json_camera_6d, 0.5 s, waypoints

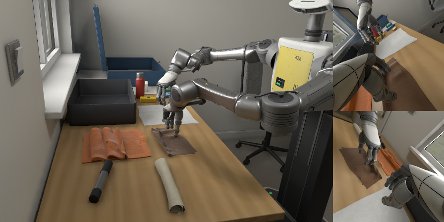R 1 -45 1333, -5 93 36, -69 23 -68, 29, tips 15 28 134, 25 73 135, 7 73 135, -11 43 71. L 29 80 1170, -6 93 38, 34 37 -86, 62, tips 12 -12 134, 26 -90 135, 7 -91 135, -11 -43 71. Base. Camera 551, 5 -93 -36
{"right": {"position": [0.001, -0.045, 1.333], "rotation": [0.719, 0.284, -0.634, -0.693, 0.229, -0.684], "gripper": 0.029, "thumb": [0.015, 0.028, 0.134], "index": [0.025, 0.073, 0.135], "middle": [0.007, 0.073, 0.135], "ring": [-0.011, 0.043, 0.071]}, "left": {"position": [0.029, 0.080, 1.170], "rotation": [0.937, -0.081, 0.339, 0.344, 0.371, -0.863], "gripper": 0.062, "thumb": [0.012, -0.012, 0.134], "index": [0.026, -0.090, 0.135], "middle": [0.007, -0.091, 0.135], "ring": [-0.011, -0.043, 0.071]}, "base": [0.000, 0.000, 0.000]}

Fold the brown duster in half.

{"right": {"position": [0.000, -0.049, 1.340], "rotation": [0.744, 0.273, -0.609, -0.666, 0.239, -0.706], "gripper": 0.029, "thumb": [0.015, 0.029, 0.134], "index": [0.026, 0.073, 0.135], "middle": [0.007, 0.073, 0.135], "ring": [-0.011, 0.044, 0.071]}, "left": {"position": [0.026, 0.110, 1.185], "rotation": [0.944, -0.076, 0.321, 0.326, 0.372, -0.869], "gripper": 0.069, "thumb": [0.011, -0.008, 0.133], "index": [0.026, -0.093, 0.135], "middle": [0.007, -0.093, 0.135], "ring": [-0.011, -0.044, 0.071]}, "base": [0.000, 0.000, 0.000]}
